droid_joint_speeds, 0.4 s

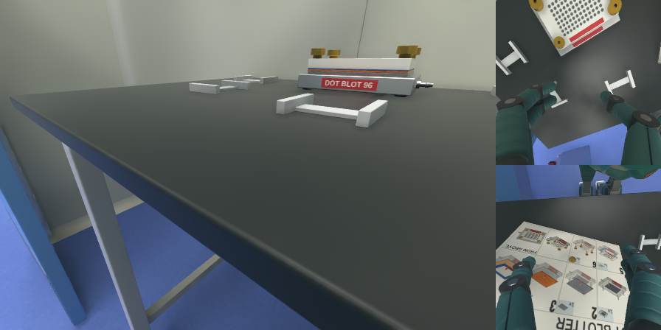R joints 160 80 -73 119 138 -107 -7, 330 -171 257, 0 0 -100, 0 100 0, 126, tips 0 -75 146, 12 74 147, -12 74 147. L joints 134 81 -69 99 -69 109 -67, 500 254 180, 1 1 -100, -50 -87 -1, 65, tips 0 42 145, 12 -41 146, -12 -41 147. Torso joints 289. Base. Head 40 25. Camera 156 59 52, 69 58 -42, 64 -77 0

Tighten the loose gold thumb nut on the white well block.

done
